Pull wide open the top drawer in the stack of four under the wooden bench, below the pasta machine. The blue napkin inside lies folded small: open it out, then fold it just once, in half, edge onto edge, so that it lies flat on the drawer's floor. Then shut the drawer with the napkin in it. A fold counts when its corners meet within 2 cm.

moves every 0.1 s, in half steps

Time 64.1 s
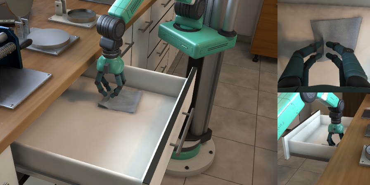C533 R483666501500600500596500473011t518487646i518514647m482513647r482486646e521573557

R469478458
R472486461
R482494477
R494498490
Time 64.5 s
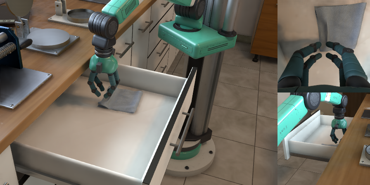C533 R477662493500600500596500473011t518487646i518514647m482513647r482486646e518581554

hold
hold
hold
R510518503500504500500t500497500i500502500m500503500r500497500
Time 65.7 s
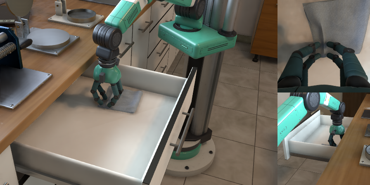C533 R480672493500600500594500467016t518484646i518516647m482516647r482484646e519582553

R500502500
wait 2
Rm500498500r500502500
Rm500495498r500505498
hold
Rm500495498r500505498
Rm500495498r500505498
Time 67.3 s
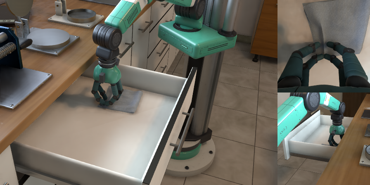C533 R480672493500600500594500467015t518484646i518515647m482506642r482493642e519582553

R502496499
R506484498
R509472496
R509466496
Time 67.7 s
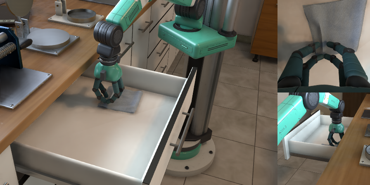C533 R481668493500600500594500467016t518484646i518516647m482506642r482494642e520581553

R509468496
R509472496
R507478497
R504488499
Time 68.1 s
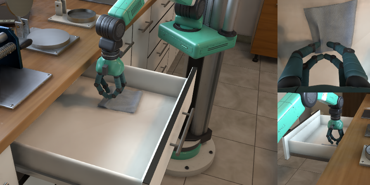C533 R483663493500600500594500467016t518484646i518516647m482506642r482494642e521578553

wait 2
Rm500504502r500496502
hold
Rm500504502r500496502
Rm500505502r500495502
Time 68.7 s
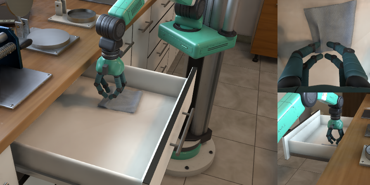C533 R483663492500600500594500467016t518484646i518516647m482510644r482490643e521578554

Rm500505502r500495502
Rm500505502r500495502
Rm500504501r500495501
Rm500504501r500496502
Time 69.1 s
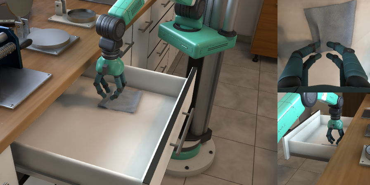C533 R483663492500600500594500467016t518484646i518516647m482515646r482485646e521578554

Rr500497501
hold
hold
R493516503502500499500
R487530505506500498500
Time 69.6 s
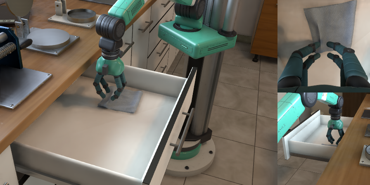C533 R483664493500600500594500467016t518484646i518516647m482517647r482482647e521578553

R485538506
R489534504504500499500
R494526502
R498522501
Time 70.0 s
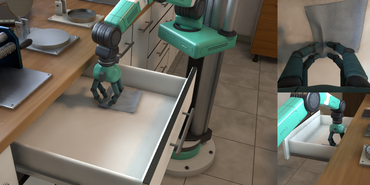C533 R480670494501600503594500467016t518484646i518516647m482517647r482482647e519584552

R500512500
R500504500
hold
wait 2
Rm500498500r500502500
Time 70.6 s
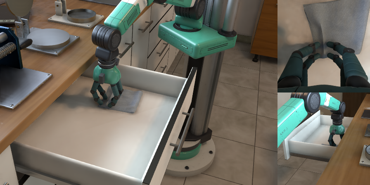C533 R480672493501600503594500467016t518484646i518516647m482517647r482482646e519584552

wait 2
Rm500498500r500502500
hold
Rm500498500r500502500
hold
Rm500498500r500502500
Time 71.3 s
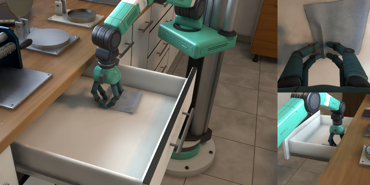C533 R480672493501600503594500467016t518484646i518516647m482514647r482486646e519585552

hold
Rm500498500r500502500
hold
Rm500498500r500502500
hold
Rt500499500i500501500m500505500r500495501
Rm500506500r500494501
Rm500507500r500493501
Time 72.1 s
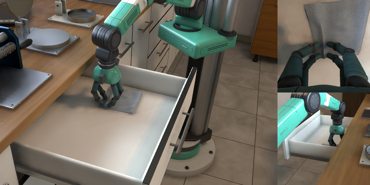C533 R480672493501600503594500467017t518483646i518516647m482516646r482485646e519585552

Rr500494501
Rr500495501
hold
hold
R500502500496500501500r500497502
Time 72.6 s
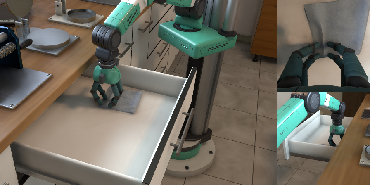C533 R480672493501600503594500467017t518483646i518516647m482519646r482483646e519585552

R501502502491500504500m500500501
R499500503485500506500
R500500504483500507500m500498500
R499500503485500506500i500501500
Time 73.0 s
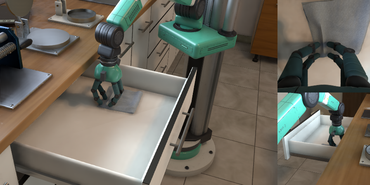C533 R480671494497600493594500467017t518483646i518516647m482518647r482481648e520578554

R501500502489500504500r500499500
Rt500500501r500502499
Ri500501500r500503499
hold
hold
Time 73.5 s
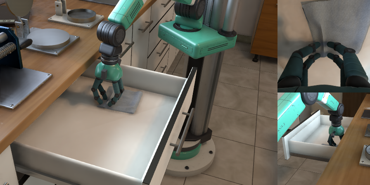C533 R480671494496599490594501467017t519484647i518517647m482517647r482483647e520575556

Rt500505500i500496500m500495500r500506500
Ri500495500
Rt500505500m500495500r500506500
Rt500505500i500495500m500495500r500506500
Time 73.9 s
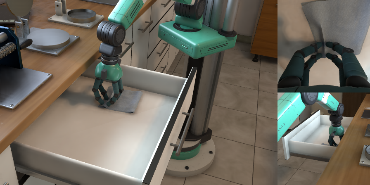C533 R480671494496599490594501467008t519489647i518513647m482513647r482488647e520575556

Rt500505500i500495500m500495500r500506500
Rt500505500i500495500m500495500r500506500
Rt500505500i500495500m500495500r500506500
Rt500505500i500494500m500495500r500507500
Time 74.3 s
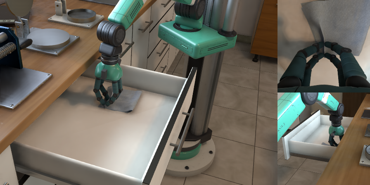C533 R480671494496599490594501467000t519494647i518510647m482509648r482493648e520575556

Rt500506500m500493500r500507499
Rt500502499i500497499m500492499
Rt500505498i500494498m500494498r500507497
Rt500509496i500488495m500488494r500514494
Rt500512495i500484493m500484492r500518491
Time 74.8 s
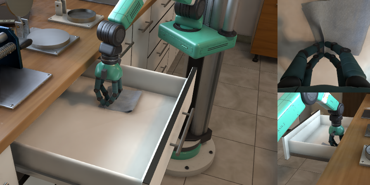C533 R480671494496599490594501467000t518494648i518510648m482509649r482494649e520575556

hold
Rr500517492
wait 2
R506492498
R510480498
R513468495
R513462495
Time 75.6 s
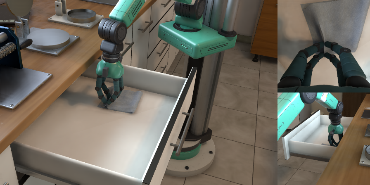C533 R482668493496599490594500467000t519494648i518510648m482509649r482494649e522573557

R511464496
R510470498
R506482498
hold
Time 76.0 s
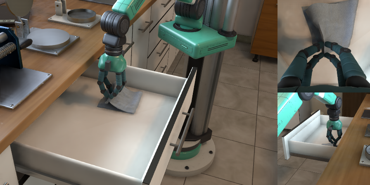C533 R484662493496599490594500467000t519494648i518510648m482509649r482494649e524570558

hold
hold
hold
hold
R506488498
